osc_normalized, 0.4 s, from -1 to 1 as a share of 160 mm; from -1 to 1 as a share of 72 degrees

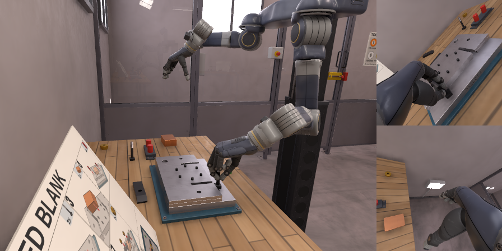R 462 -167 1119, 3 3 -100, 78 -62 1, 96, tips 15 -12 123, 21 106 124, 4 106 125, -13 107 122, -28 104 102. L 439 370 889, 22 -9 -97, -90 37 -23, 0, tips 15 -40 124, 24 -55 125, 6 -54 124, -10 -41 62, -21 -40 56. Base. Camera 692 967 1212, -24 -93 -27, -97 24 3

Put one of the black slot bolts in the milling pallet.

[0.000, 0.000, 0.000, 0.000, 0.000, 0.000, -1.00, 0.000, 0.000, 0.000, 0.000, 0.000, 0.000, 0.000, 0.000, 0.000, 0.000, 0.000, 0.000, 0.000, 0.000, 0.000, 0.025, 0.001, -0.009, -0.010, -0.027, 0.005, 1.00, 0.000, 0.000, 0.000, 0.000, 0.000, 0.000, 0.000, 0.000, 0.000, 0.000, 0.000, 0.000, 0.000, 0.000, 0.000, 0.000, 0.000, 0.000]
